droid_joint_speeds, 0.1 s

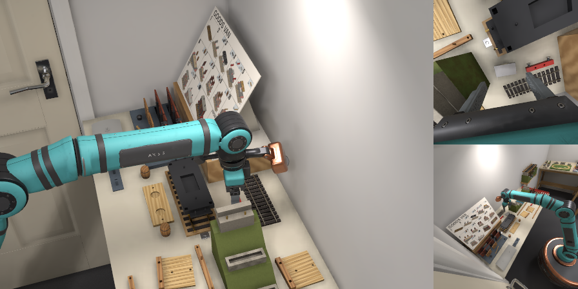R joints 11 23 73 0 84 12, 875 -153 111, 0 0 -100, 38 92 0, 84. Base. Camera 353 -1095 1243, 34 67 -66, 87 -48 -4

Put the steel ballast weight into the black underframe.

[0.00, 0.04, 0.21, 0.00, -0.25, 0.00, 0.24, 0.000, 0.000, 0.00]
